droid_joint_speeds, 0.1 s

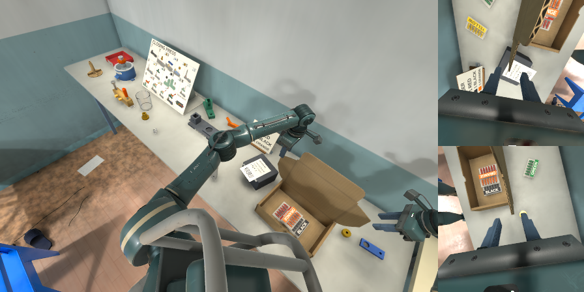R joints 90 26 -69 39 98 -97 -75, 628 -221 260, 0 42 -91, 100 2 0, 41. L joints 95 15 -79 42 84 -102 -62, 625 174 264, 0 0 -100, -100 -2 0, 40. Torso joints 484. Base. Camera 46 -2 931, 45 45 -78, 74 -67 4

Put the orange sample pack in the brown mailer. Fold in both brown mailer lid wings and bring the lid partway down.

[-0.04, -0.02, 0.00, 0.01, -0.01, 0.05, 0.01, 0.63, -0.05, 0.01, 0.00, 0.02, -0.01, 0.04, -0.01, 0.64, -0.001, 0.000, 0.000, 0.00]
